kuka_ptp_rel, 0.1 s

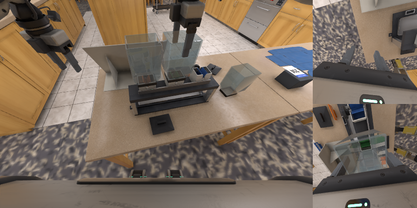R joints 108 20 -93 73 -75 98 131, 505 -86 1108, 0 0 -100, -98 -22 0, 96. L joints 85 59 -69 94 -91 107 21, 459 330 1051, 0 0 -100, -22 -98 0, 56. Torso joints 430. Base. Head 0 54. Camera 113 0 1293, 58 0 -81, 0 -100 0

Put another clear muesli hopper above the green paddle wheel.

R: PTP_REL {A1 -0.06, A2 0.08, A3 -0.03, A4 0.22, A5 -0.09, A6 -0.14, A7 0.12}
R: GRIP(109.7)
